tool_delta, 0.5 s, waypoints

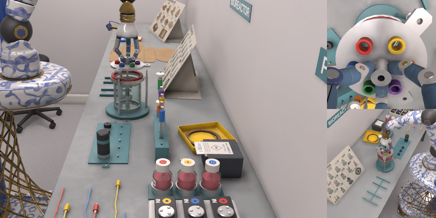R -131 435 1454, -1 100 0, 86 1 50, 18, tips 0 -17 146, 15 9 146, -14 9 146. Base. Camera 668, 1 41 91, 100 -3 0

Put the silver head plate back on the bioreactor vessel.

R500499509500500500485t500523487i472483479m526482480 B500500500
